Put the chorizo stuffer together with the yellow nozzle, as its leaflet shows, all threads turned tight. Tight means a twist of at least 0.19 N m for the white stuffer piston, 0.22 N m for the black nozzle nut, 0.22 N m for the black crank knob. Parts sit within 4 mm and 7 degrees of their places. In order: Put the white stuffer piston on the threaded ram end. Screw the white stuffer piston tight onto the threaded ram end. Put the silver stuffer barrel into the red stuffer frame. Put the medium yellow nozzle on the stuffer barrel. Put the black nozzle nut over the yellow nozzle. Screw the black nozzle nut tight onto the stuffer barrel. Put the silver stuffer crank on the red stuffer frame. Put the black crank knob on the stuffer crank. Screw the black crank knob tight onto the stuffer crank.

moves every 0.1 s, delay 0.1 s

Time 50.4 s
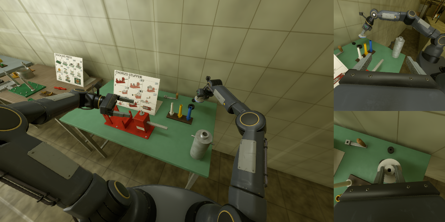C546 R564645429488583554599506513027e584593320 L457605355595531503506492400100e409550283 E508546

R453467479503479507500e508485491 L504507505503501504500
R451471475504479507500 L504507505504501505500
R450476471504480507500 L504506505504502504500
R450479468505480508500 L504505505504502504500
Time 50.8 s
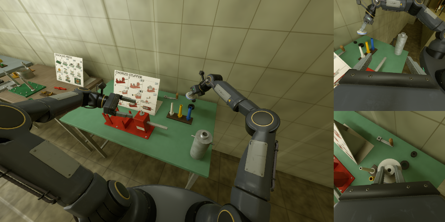C546 R543632420463578550589514543027e588586316 L459608358593537503504498400100e409551286 E508546

R452483466505481508500 L503504504504502504500
R452484463506482508500 L502503503503502505500
R453486462507483507500 L503502502503501504500
R454487461507484507500 L503502501503501504500
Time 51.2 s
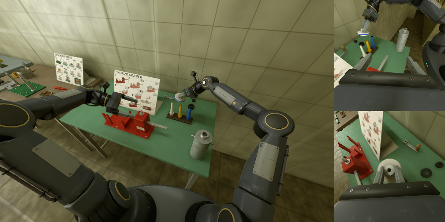C546 R522625405443569544572518567027e594584312 L460610360591542502501503400100e409552288 E508546

R454488459507484508500 L503501501503502503500
R455489457507484508500 L504501501503502503500
R458491457508486508500 L505502500502501503500
R459491456508486508500e505508500 L506501499502501503500
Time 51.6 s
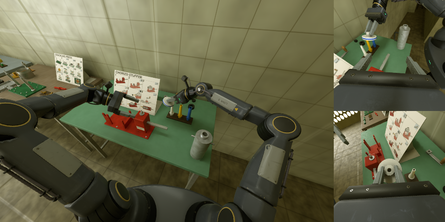C546 R502620388426558535553516583027e598586310 L461611361589547501498507400100e409552288 E508546

R461492456508487508500 L505501499
R464493459508488508500 L505501499501501501500
R469495463507489507500 L505502499
R475495468506491506500 L505502499501500501500
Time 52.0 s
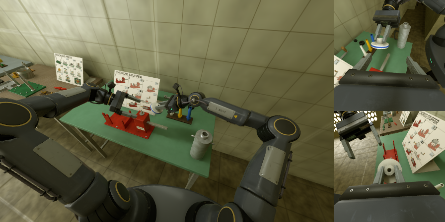C546 R485617370415545527535510593027e600589310 L463612362587549501497509400100e410551289 E508546

R482496477506493505500 L503501499
R489497485504495504500 L502500498
R496498493502497503500 L502500499
R499499496
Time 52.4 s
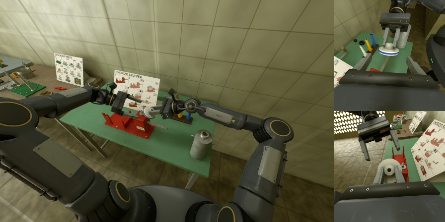C546 R478616362410538521525506597027e600594312 L464612361587549502497509400100e410551289 E508546

hold
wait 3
L501499498
L501498497
hold
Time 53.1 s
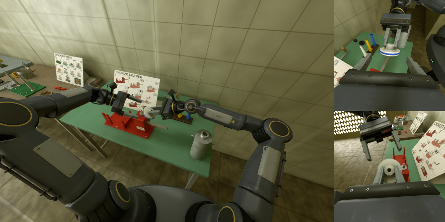C546 R478616361409537521524505597027e600595312 L465612361587549502497509400100e410551289 E508546

hold
hold
L511505499500501501500
L521511498
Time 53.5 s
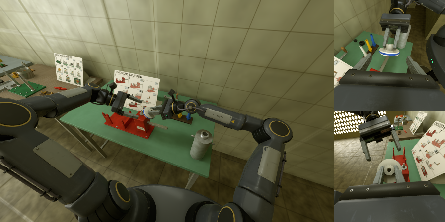C546 R478616361409537521525505597027e600595312 L465612361587549502497509400100e411551288 E508546

L527515498
L526514499
L521511499
L515508499
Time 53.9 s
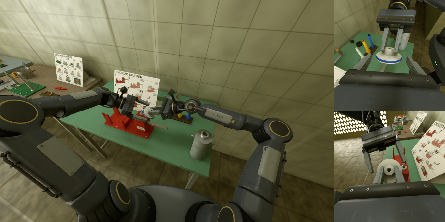C546 R478616361409537521525505597027e600595312 L476619361587550501496509401100e411552292 E508546

L509504499
L504501499
L502500498
hold
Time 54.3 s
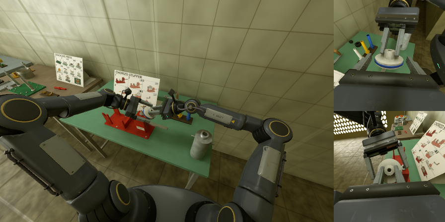C546 R478616361409537521525505597027e600595312 L479621361587550501496509401100e412553294 E508546

L501499499
L501499499
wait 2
L500499499500500500460
L500499499500500500460
L500499499500500500460
hold
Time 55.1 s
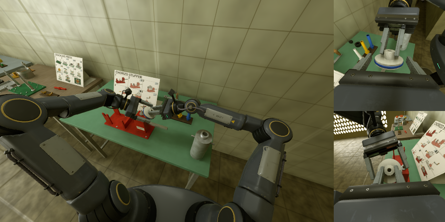C546 R478616361409537521525505597027e600595312 L479621361587550501496509400100e412553294 E508546

L501500499500500500460
L501500499500500500460
L501499498500500500490
R500498499 L501499498500500500490
L501499498500500500490
hold
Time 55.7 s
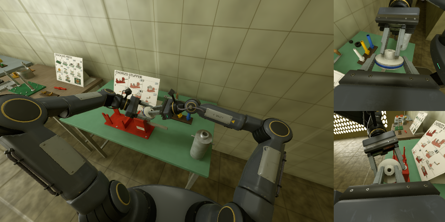C546 R478616361409537521524505597027e600595312 L479621361587550501496509400075e412553294 E508546

hold
hold
hold
R500499499500500500517
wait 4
L500499499
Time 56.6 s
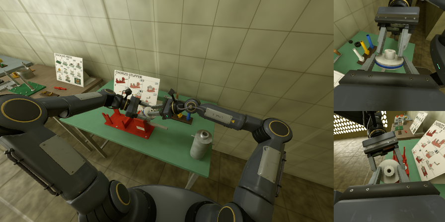C546 R478616361409537521524506597044e600595312 L479621361587550501496509400075e412553294 E508546

R508497497
R520492494
R534489491500501498500
R543490489498503493500e526479470
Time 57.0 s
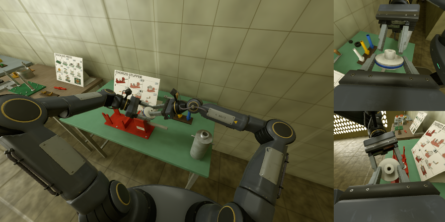C546 R482614360410537521524506597044e603595310 L479621361587550501496509400075e412553294 E508546

R550495488496506488500e523466463 L494501500501501504500
R555502487494508484500e520461457 L483504503502503510500
R558506487494509482500 L469506509502504516500
R560506487494510482500 L457507515502505521500
